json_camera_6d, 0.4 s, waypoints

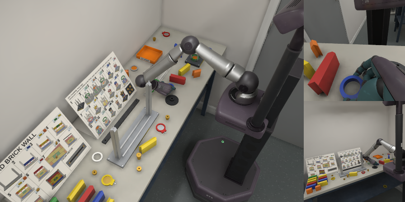R 114 -91 1716, 34 -1 94, 88 37 -31, 31, tips 15 14 125, 14 77 125, 7 44 65, -10 41 58, -21 40 53. Base. Camera 1258, 0 -65 -76
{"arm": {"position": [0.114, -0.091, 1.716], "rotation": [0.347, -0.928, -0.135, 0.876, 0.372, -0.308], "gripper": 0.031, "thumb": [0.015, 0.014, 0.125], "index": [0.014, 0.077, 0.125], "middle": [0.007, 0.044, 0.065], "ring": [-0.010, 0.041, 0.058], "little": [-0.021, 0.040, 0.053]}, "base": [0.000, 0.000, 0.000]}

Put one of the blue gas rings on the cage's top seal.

{"arm": {"position": [0.117, -0.113, 1.692], "rotation": [0.321, -0.939, -0.125, 0.896, 0.344, -0.281], "gripper": 0.016, "thumb": [0.018, 0.045, 0.117], "index": [0.019, 0.047, 0.118], "middle": [0.007, 0.045, 0.063], "ring": [-0.010, 0.042, 0.056], "little": [-0.021, 0.041, 0.052]}, "base": [0.000, 0.000, 0.000]}
